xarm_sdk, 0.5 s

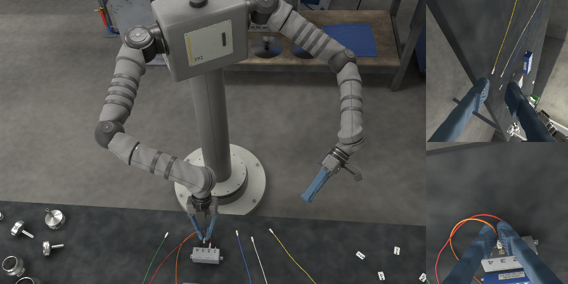R 658 -256 33, 30 -14 -94, 44 90 0, 2. L 691 117 92, 34 -80 -50, 26 -43 86, 24. Camera 1297 -350 1442, -57 15 -81, 35 93 -8
right.set_servo_cartesian([657.6, -256.3, 32.8, 179.9, 19.2, 154.1])
right.set_gripper_position(15)
left.set_servo_cartesian([691.4, 116.8, 92.2, 120.1, 3.8, 25.1])
left.set_gripper_position(165)

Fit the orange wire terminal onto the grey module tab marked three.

right.set_servo_cartesian([663.0, -257.1, 29.4, 179.9, 19.5, 152.9])
right.set_gripper_position(0)
left.set_servo_cartesian([691.4, 116.7, 92.2, 120.1, 3.8, 25.0])
